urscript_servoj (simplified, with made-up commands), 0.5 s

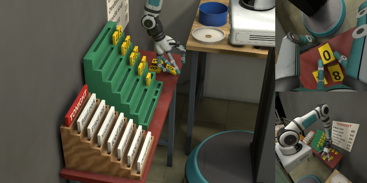R joints 8 58 109 -4 41 -3, 387 -58 51, -47 1 -88, 88 -2 -47, 70, tips 0 -41 146, 109 -35 133, 27 35 146, -27 35 146, -109 -35 133. Torso joints 780. Base. Camera 287 1773 1191, 12 -81 -58, -99 -14 -1
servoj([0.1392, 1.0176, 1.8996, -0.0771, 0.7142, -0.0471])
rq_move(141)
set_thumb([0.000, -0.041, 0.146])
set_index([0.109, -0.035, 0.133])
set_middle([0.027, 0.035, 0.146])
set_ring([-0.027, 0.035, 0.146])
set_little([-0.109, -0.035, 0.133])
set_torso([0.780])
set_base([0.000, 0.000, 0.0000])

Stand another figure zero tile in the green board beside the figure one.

servoj([0.1114, 0.8600, 2.0735, 0.0945, 0.5332, -0.1481])
rq_move(155)
set_thumb([0.000, -0.037, 0.145])
set_index([0.101, -0.033, 0.139])
set_middle([0.023, 0.032, 0.145])
set_ring([-0.024, 0.032, 0.145])
set_little([-0.101, -0.033, 0.139])
